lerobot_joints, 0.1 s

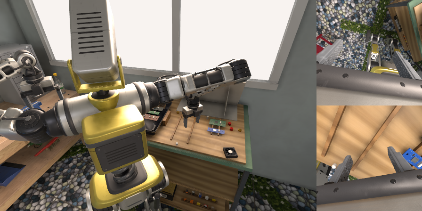R joints 57 116 -100 127 -104 50 13, 168 -459 89, 0 0 -100, 4 -100 0, 78. L joints 118 65 -86 130 -61 104 -110, 290 230 370, 0 0 -100, 0 -100 0, 110. Torso joints 456. Base. Camera -498 26 768, 77 -32 -56, -41 -91 -5
{"right_j1.pos": 56.7, "right_j2.pos": 116.0, "right_j3.pos": -99.9, "right_j4.pos": 127.4, "right_j5.pos": -104.5, "right_j6.pos": 49.6, "right_j7.pos": 13.2, "right_grip.pos": 71, "left_j1.pos": 118.5, "left_j2.pos": 64.8, "left_j3.pos": -86.0, "left_j4.pos": 130.3, "left_j5.pos": -61.0, "left_j6.pos": 104.0, "left_j7.pos": -110.4, "left_grip.pos": 100, "t1.pos": 455.5, "forward.pos": 0.0, "left.pos": 0.0, "turn_left.pos": 0.0}

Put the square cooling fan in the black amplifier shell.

{"right_j1.pos": 54.3, "right_j2.pos": 123.8, "right_j3.pos": -105.4, "right_j4.pos": 127.1, "right_j5.pos": -103.1, "right_j6.pos": 42.2, "right_j7.pos": 10.2, "right_grip.pos": 71, "left_j1.pos": 118.5, "left_j2.pos": 64.8, "left_j3.pos": -86.0, "left_j4.pos": 130.3, "left_j5.pos": -61.0, "left_j6.pos": 104.0, "left_j7.pos": -110.4, "left_grip.pos": 100, "t1.pos": 455.5, "forward.pos": -0.2, "left.pos": 0.0, "turn_left.pos": 0.0}
